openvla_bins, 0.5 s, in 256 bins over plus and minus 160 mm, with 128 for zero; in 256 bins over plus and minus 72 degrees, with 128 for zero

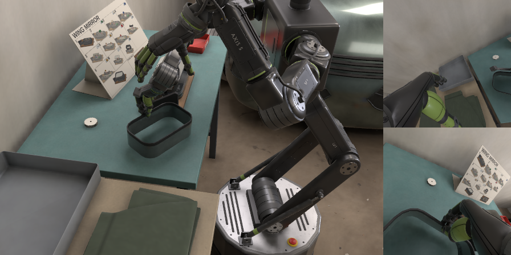R -161 -51 1448, 2 78 62, -70 -43 57, 0, tips 15 39 124, 23 51 125, 6 51 125, -10 42 56, -22 42 51. L -61 -133 980, -1 77 64, 100 -4 6, 96, tips 15 12 123, 21 -106 124, 4 -106 125, -13 -107 122, -28 -104 102. Base. Camera 1791, 1 -77 -63

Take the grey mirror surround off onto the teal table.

128 134 133 128 128 128 0 128 128 128 128 128 128 128 128 128 128 128 128 128 128 128 128 128 128 128 128 128 255 128 128 128 128 128 128 128 128 128 128 128 128 128 128 128 128 128 128
